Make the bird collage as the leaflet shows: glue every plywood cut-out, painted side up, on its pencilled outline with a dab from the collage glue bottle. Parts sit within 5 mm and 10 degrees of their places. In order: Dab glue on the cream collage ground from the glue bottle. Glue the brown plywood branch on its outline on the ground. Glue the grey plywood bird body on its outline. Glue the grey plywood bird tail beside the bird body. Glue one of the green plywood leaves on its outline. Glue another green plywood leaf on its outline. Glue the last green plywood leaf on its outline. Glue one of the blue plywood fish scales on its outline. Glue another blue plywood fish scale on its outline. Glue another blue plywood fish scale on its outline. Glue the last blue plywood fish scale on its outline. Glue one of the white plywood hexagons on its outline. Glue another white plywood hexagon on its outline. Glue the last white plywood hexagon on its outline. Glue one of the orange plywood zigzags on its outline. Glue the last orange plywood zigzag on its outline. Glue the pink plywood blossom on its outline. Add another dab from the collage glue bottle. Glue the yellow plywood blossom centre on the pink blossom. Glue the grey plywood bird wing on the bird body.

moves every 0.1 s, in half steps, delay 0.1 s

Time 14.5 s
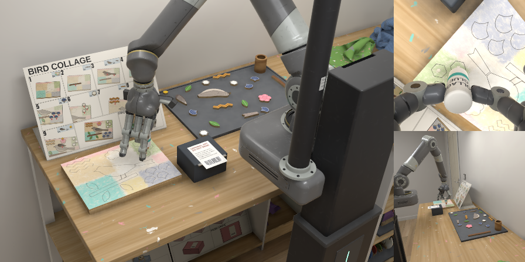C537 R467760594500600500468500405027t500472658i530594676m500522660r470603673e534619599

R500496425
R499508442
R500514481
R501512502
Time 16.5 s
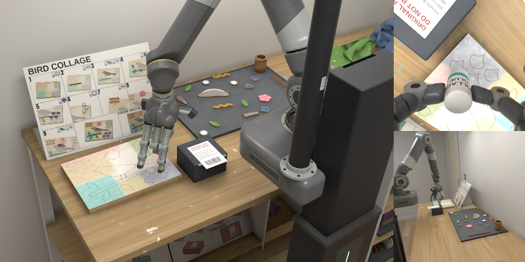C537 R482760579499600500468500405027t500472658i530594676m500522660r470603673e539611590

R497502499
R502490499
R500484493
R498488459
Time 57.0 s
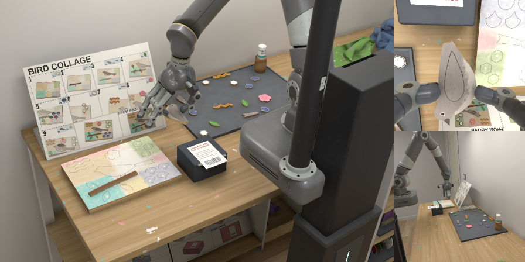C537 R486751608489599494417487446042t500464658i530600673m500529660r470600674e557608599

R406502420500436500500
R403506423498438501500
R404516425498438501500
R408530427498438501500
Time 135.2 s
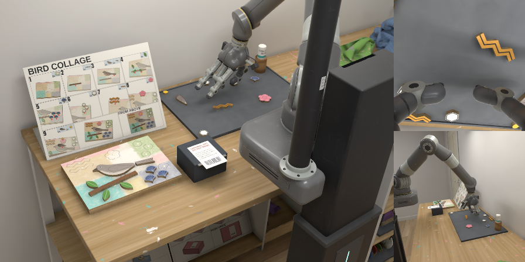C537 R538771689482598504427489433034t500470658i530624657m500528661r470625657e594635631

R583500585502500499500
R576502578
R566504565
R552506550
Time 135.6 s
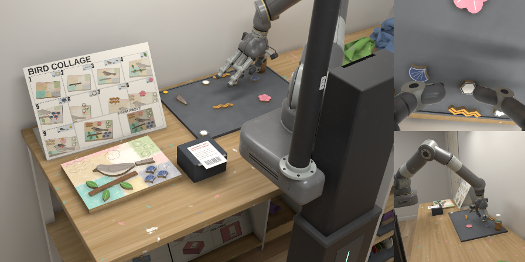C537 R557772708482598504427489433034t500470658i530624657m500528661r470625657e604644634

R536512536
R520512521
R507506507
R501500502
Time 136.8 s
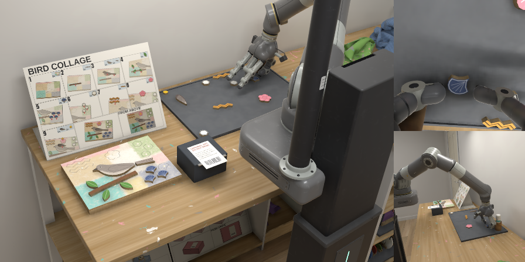C537 R566781717482598504426489433034t500470658i530624657m500528661r470625657e607655639

R500510500
hold
hold
Rt500504500m500494499
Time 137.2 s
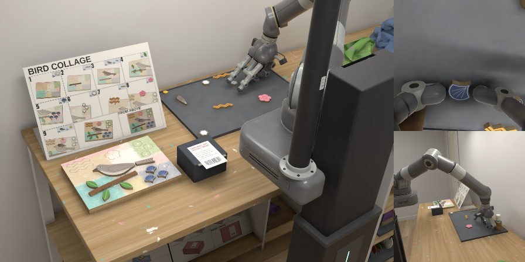C537 R566783717482598505426490433033t500471658i530624657m500528661r470625657e607656639

hold
Rt500504500
Rt500503500m500495500
Rt500503500m500495500
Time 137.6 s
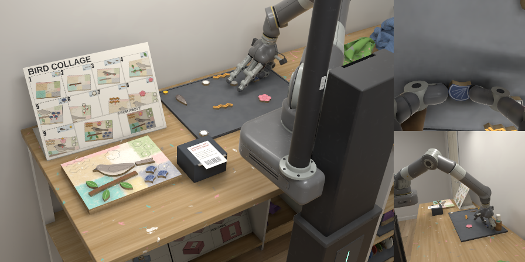C537 R566783717482598505426490433025t500474658i530624657m500522660r470625657e607656639

Rt500503500
Rt500504500m500500501
Rt500500499i500499501m500498499
Rt500501499i500494505m500496498r500496504
Ri500493506r500493506
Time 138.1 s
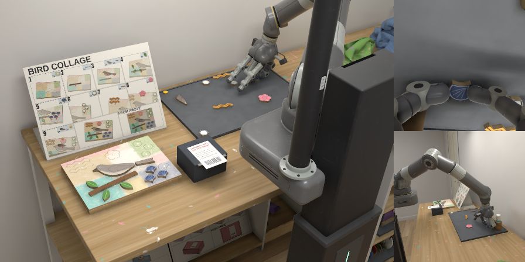C537 R566783717482598505426490433021t500475658i530624657m500520660r470625657e607656639

R500494500t500502499i500492506m500495498r500492507
R500480500i500492506m500496499
R497466499500498500500i500493505m500497499
R494454494500494500500i500495504
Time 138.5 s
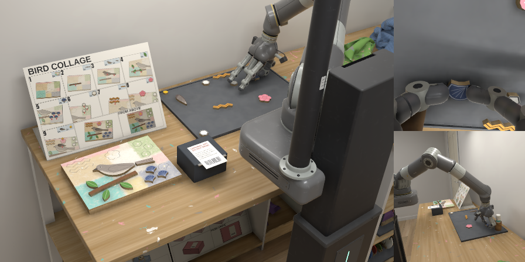C537 R566780717482598505426490433020t500475658i530615665m500519660r470616664e607655639

R483448484500490500500i500496503
R467446469500488500500
R447456453500486500500
R429474438500484500500e485462483
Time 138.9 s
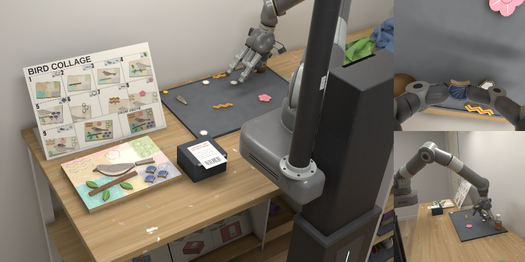C537 R561769712482598504432490427020t500475658i530610668m500519660r470616664e606646635

R417490427498482501500
R410498419498482501500
R404500413500480500500
R404500413500480500500
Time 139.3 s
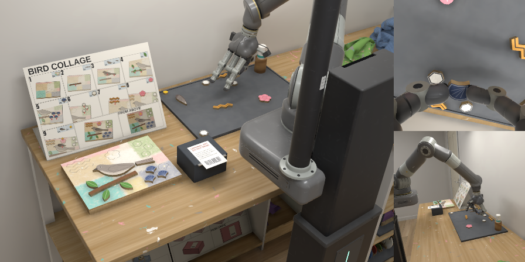C537 R542767695481598501443490419020t500475658i530610668m500519660r470616664e601638632

R404500413498480501500
R405500415498480501500
R404498413498478501500
R405498411500478500500
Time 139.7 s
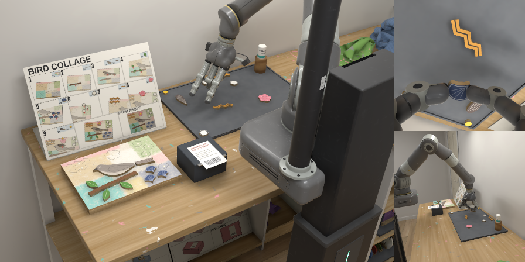C537 R520767675481598498456490411020t500475658i530610668m500519660r470616664e590632630

R411500409499480498500
R413500405497480499500
R415500404498482501500
R418500400501484502500
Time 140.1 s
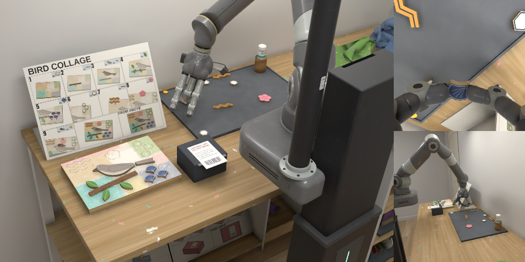C537 R500767654482598495471490405020t500475658i530610668m500519660r470616664e577629628

R424500396500488500500
R431498392
R440498387
R453500381
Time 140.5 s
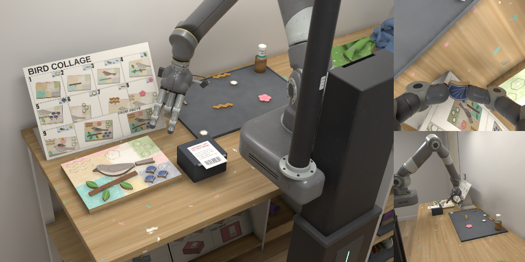C537 R483767630483598494477490403020t500475658i530610668m500519660r470616664e561625622

R471500377
R492500373m500496498
R506500376t500503499i500498501m500495498r500499501
R513500384i500497502r500498501
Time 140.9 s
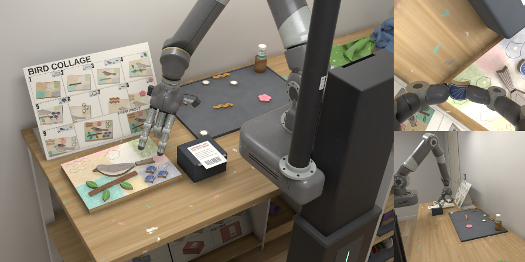C537 R478767602483598494477490403020t500475658i530610668m500519660r470616664e548619610

R516508401i500496502
R516524422
R511534449i500498501r500496503
R505538474r500494504
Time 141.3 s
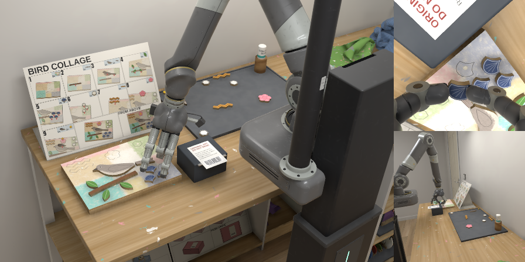C537 R482770582482598494477490403020t500475658i530606670m500519660r470614666e539614595

R502530492
Rt500502499i500501500m500496498r500498501
R500500500i500502499r500499500
Ri500503498r500501499
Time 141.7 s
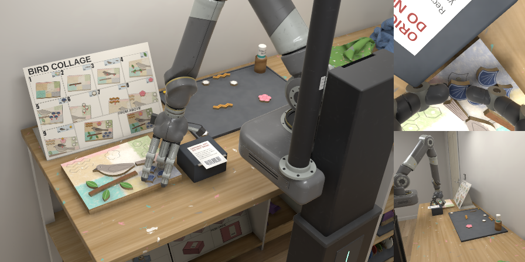C537 R482775580483598494477490403020t500475658i530607670m500519660r470608669e532616592

hold
R500506500
R499514498
R499516498500502500500
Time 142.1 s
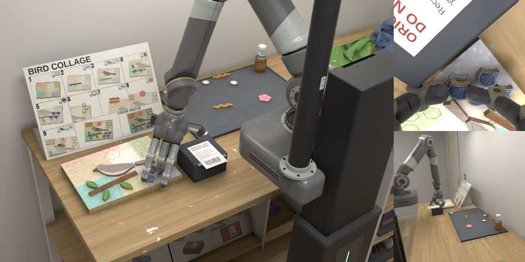C537 R482776580483598494477490403020t500475658i530609669m500519660r470609669e531616591

R500514500
R502508499
Ri500501499r500501499
R500500500
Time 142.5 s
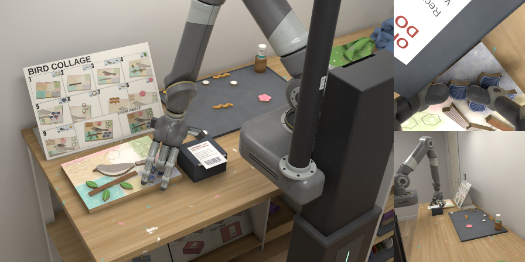C537 R482779580483598494477490403020t500475658i530609668m500519660r470609669e528618590

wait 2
R500502500t500501500m500498499
Rt500501500m500499500
Rt500498500m500502500
Rt500497500m500503500
Rt500496500m500504500
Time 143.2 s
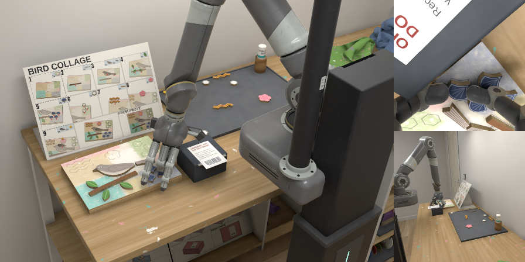C537 R482779580483598494477490403020t500475658i530610668m500519660r470610668e527618590

Rt500498500i500506496m500505500r500506496
Rt500499500i500509494r500510493
R501496502t500499500i500511492m500504500r500510493
R500478504t500498500i500508494m500506500r500509493
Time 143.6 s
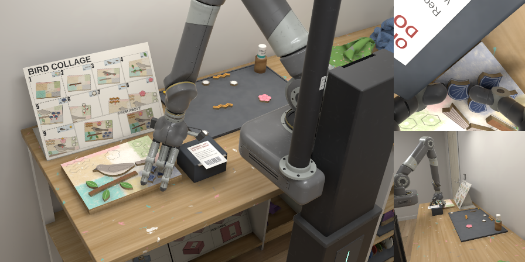C537 R482779580483598494477490403028t500472658i530614665m500523660r470614665e527618590

R499462514i500506495r500506495
R499466548i500504497m500502500
R495480583500504500500i500503498e554506565
R496492608497522495500r500501499e545518566
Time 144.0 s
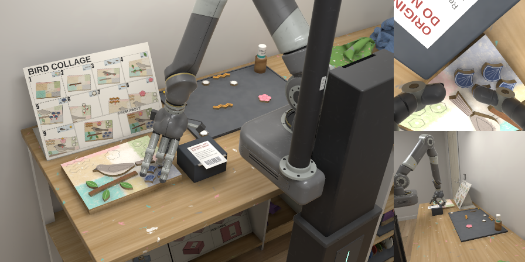C537 R482773585482598494477490403034t500471658i530623658m500528660r470623658e536616596

R505498619496540490500r500501499
R529498616494554487500
R559500603492560486500
R584500580493556488500
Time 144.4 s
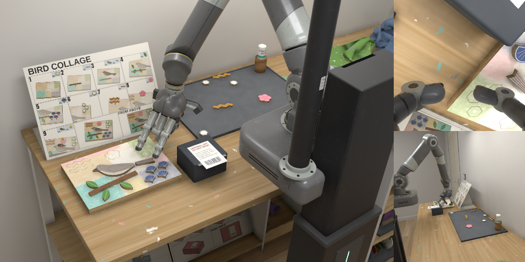C537 R484771610488599495450490414034t500470658i530625657m500528660r470624657e545619608

R599500554495544491500
R592500535497526495500
R579504524
R558512518
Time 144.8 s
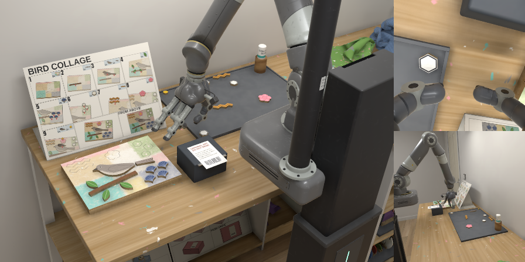C537 R504771623492599494424490436034t500470658i530625657m500528660r470624657e557617612

R538516512
R519510505
hold
R500500500
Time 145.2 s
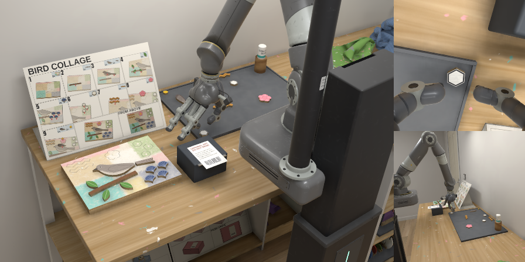C537 R513774626492599494424490436034t500470658i530625657m500528660r470624657e561618614

hold
R500502500
R500516500
R499530498
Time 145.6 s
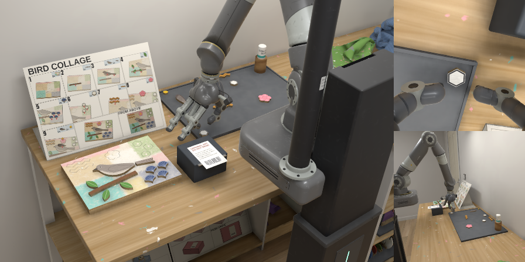C537 R513774626493600494424490436034t500470658i530625657m500528660r470624657e561618614

R498532501
R498528501
R502522499
R502516499
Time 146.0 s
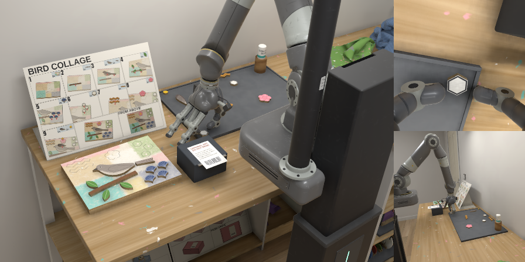C537 R513781626493600494424490436034t500470658i530625657m500528660r470624657e557622617

R500508500
R500502500
hold
hold
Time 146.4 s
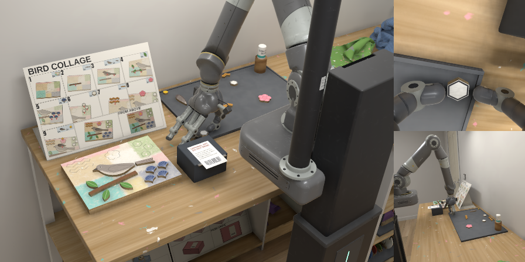C537 R513783626493600494424490436034t500470657i530625657m500528660r470624657e555623618

Rt500505501m500495500
hold
Rm500495500
Rt500503500m500495500
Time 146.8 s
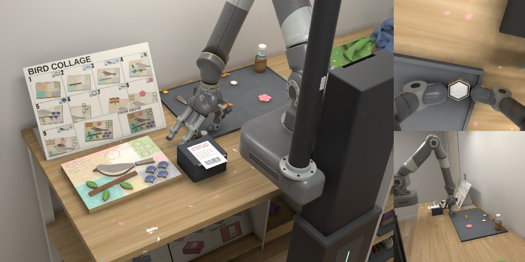C537 R513783626493600494424491436028t500473658i530625657m500524660r470624657e555623618

Rt500503500m500495500
Rt500503500m500495500
Rt500500499m500499500
Rt500500499i500499501m500498499r500498502
Rt500501499i500495504m500497498r500495505
